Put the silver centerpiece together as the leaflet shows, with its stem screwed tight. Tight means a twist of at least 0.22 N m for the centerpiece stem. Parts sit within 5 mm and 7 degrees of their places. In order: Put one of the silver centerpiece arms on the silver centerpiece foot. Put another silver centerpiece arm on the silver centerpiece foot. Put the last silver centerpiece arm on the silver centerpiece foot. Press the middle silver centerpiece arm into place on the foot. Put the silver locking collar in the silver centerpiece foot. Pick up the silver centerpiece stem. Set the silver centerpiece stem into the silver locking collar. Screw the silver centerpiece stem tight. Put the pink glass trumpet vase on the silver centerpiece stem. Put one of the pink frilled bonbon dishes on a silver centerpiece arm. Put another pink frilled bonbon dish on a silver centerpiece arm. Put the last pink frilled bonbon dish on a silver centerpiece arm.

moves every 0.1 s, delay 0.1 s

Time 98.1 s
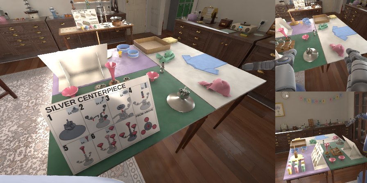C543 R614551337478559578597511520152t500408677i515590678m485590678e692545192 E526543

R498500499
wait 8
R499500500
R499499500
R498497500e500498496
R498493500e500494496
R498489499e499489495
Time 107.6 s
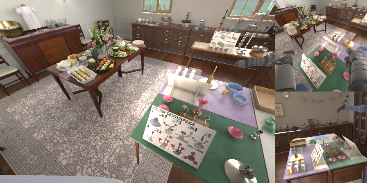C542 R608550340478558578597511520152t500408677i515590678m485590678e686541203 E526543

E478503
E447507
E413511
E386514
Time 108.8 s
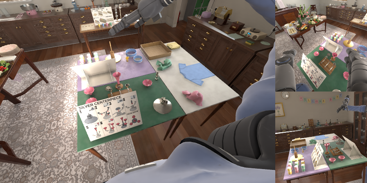C550 R486548385426558533548511587152t500408677i515590678m485590678e640539356 E476549

hold
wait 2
R497507500496503500500t500507500i500493500m500493500
R496516503489507501500t500512500i500488500m500488500
R494530508479513501500t500511500i500489500m500489500
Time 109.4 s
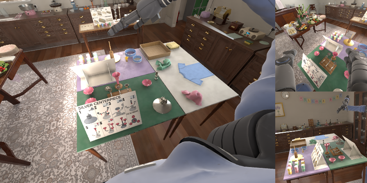C550 R485551386427560532552518584146t500415677i515584679m485584679e639539358 E476549

R493542513471519501500t500509499i500490499m500490499
R492551516465526500500t500507499i500489499m500489499
R492557517462530499500t500506500i500489500m500489500
R492559518463533498500t500506500i500488500m500488500e499516502
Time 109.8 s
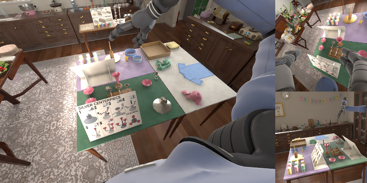C550 R483573393437575522575552541122t500425676i515570678m485570678e630544366 E476549

R493559518465535496500t500507500i500487500m500487500e497515504
R493558517466536494500t500508500i500488500m500488500e491515507
R492559518468537493500t500508500i500488500m500488500
R492558518471538491500t500509500i500488500m500488500
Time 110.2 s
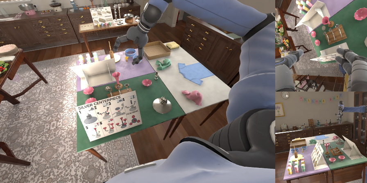C550 R481599401452587509581548467100t500433677i515556678m485556678e618549375 E476549

R492557517473538490500t500509500i500488496m500488496e485514510
R492555516475538489500t500509500i500488491m500488491e486500508
R492554516477538488500t500510500i500487484m500487484
R492554516480539486500t500510500i500488486m500488486
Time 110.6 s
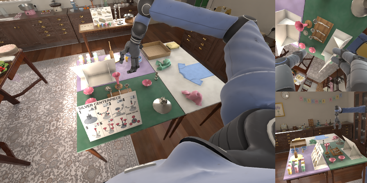C550 R478625409468595494550511414073t500444677i515539670m485539670e602553383 E476549

R492556517481540484500t500511496i500490491m500490491
R492557518482541482500t500512489i500497496m500497496e466459512
R492558518484542480500t500512485i500498499m500498499e454434513
R494564523484550476500t500512486i500498500m500498500e442459515
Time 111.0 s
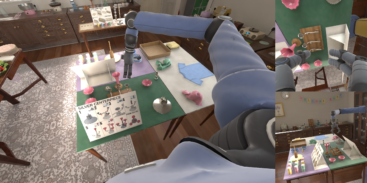C550 R475647414484597481500481402049t500459667i515531660m485531660e583548390 E476549

R495574529484555471500t500509493i500499500m500499500
R494570525488548472500t500504502i500495498m500495498
R493560517493540475500t500495504i500499500m500499500
R495554511496535477500t500499498e444536501
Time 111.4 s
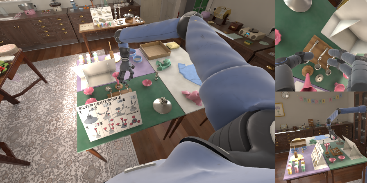C550 R474678425505594465426480436039t500466663i515528659m485528659e550556395 E476549

R496551506497529479500t500502496e440526497
R496543503499521483500t500504496i500501500m500501500e447518495
R497531499500512490500e470512495
R499518497501505495500t500502499e490507497
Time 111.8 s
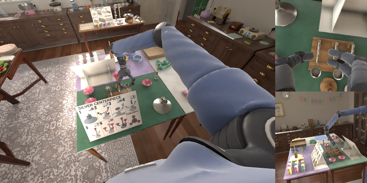C550 R474695427515589458406499465039t500468659i515529660m485529660e525563393 E476549

R501507497
R500501497501500500500
hold
hold
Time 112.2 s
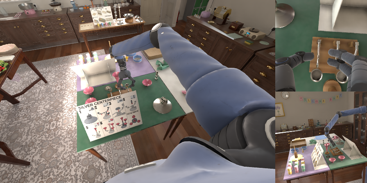C550 R474697427515590458406500466038t500469658i515529660m485529660e524563393 E476549

hold
hold
hold
R500500497
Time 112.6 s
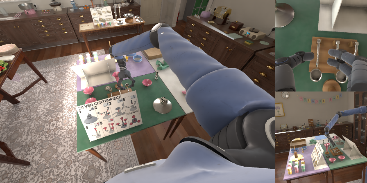C550 R474697427515590458406500466038t500469658i515529660m485529660e524563393 E476549

hold
hold
hold
R501507498t500505500i500495500m500495500e503503500
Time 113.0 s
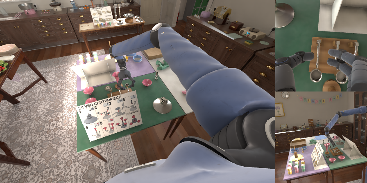C550 R474697426515590458406500466038t500469658i515529660m485529660e524563393 E476549

R503514497e501504500
R505520495i500495500m500495500e503511501
R507525494500501500500t500503500i500495500m500495500
R507526493i500495500m500495500
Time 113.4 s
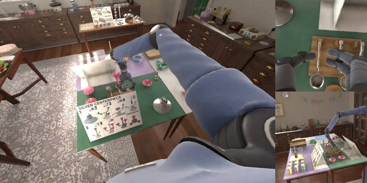C550 R476706425515589458406500467028t500474659i515524660m485524660e523566393 E476549

R506523492t500502500i500495500m500495500
R503519492t500503500i500495500m500495500
R501513493t500504500i500495500m500495500
R501507495t500504500i500495500m500495500
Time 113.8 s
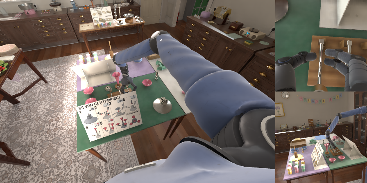C550 R478714422515589458406500467019t500477659i515518660m485518660e524572393 E476549

R500502497t500504500i500495500m500495500
Rt500504500i500495500m500495500
Rt500504500i500495500m500495500
Rt500504500i500495500m500495500
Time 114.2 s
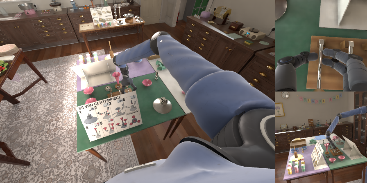C550 R478715422515589458406500467009t500481659i515513660m485513660e525572393 E476549

Rt500505500i500501500m500501500
Rt500503498i500497498m500498498
Rt500509494i500492495m500492495
Rt500514490i500486492m500485492
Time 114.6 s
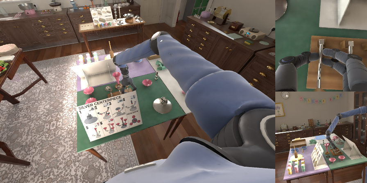C550 R478715422515590458406500467005t500484658i515512660m485512660e525572393 E476549

Rt500515489i500485491m500485491
Rt500516490i500484491m500485492
Ri500485492
Rt500512494i500488494m500489495
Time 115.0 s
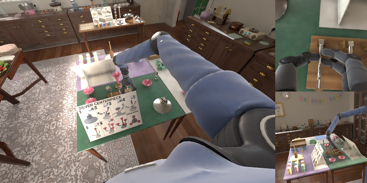C550 R478715422515590458406500467002t500485657i515511660m485510659e525572393 E476549

Rt500504498i500496498m500496498
R500499499t500499500i500501500m500501500
Rt500498499i500502499m500502499
Rt500496499i500503499m500503499
Rt500495500i500504499m500504499
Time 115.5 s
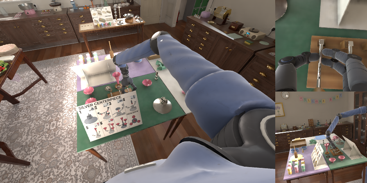C550 R478714422515590458406500467007t500483657i515513660m485513659e525572393 E476549

Rt500495501i500507500m500507500
Rt500498502m500506501
Rt500499501
Rt500506501i500496501m500496501
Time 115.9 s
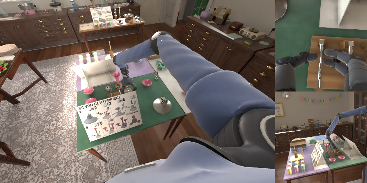C550 R478714422515590458406500467017t500479658i515519660m485519660e525572393 E476549

Rt500507500m500496500
R500499499t500506500i500495500m500495500
R500499499500499500500t500504500i500494500m500495500
Rt500498500i500494500m500495500
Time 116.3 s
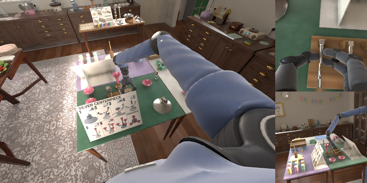C550 R478714422515590458406500466006t500486659i515514660m485514660e525571393 E476549

Ri500498500m500495500
Rt500502498i500498498m500498499
hold
Rt500504498i500497498m500499498
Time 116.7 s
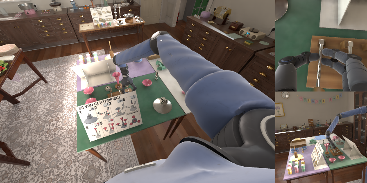C550 R478714422515589458406500466004t500485658i515512660m485512660e525571393 E476549

Rt500503499m500498498
hold
Rm500498499
hold
Rt500503499m500497499
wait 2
Rt500504498i500495498m500496498
hold
Rt500505497i500494497m500495498
hold
Rt500506497m500494498
Rt500505498i500495498m500496498
R500500498t500502499i500498499m500499499
Rt500499500i500501500m500501500
R500500498t500497500i500502500m500502500
Rt500496500i500504500m500504500
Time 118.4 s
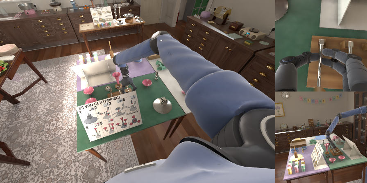C550 R478714422515589458406500466004t500485658i515513660m485512660e525571393 E476549

Rt500495500i500505500m500505500
Rt500496500i500506500m500506500
Rt500497500i500504500
hold
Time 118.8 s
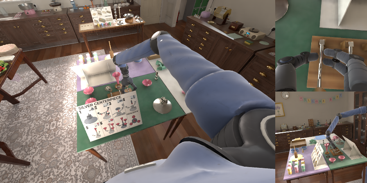C550 R478714422515589458406500466015t500480658i515518660m485518660e525571393 E476549

Rt500506500i500495500m500496500
Ri500495500
R500501498i500495500
Rt500504500i500495500m500495500
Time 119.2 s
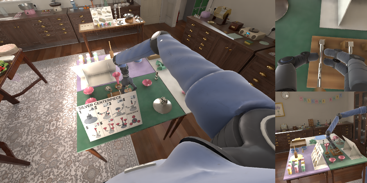C550 R478714422515589458406500466008t500485658i515515660m485516660e525571393 E476549

Rt500499500i500495500m500495500
Rt500498500i500500499
Rt500502498i500497498m500498499
Rt500510494i500493495m500494496
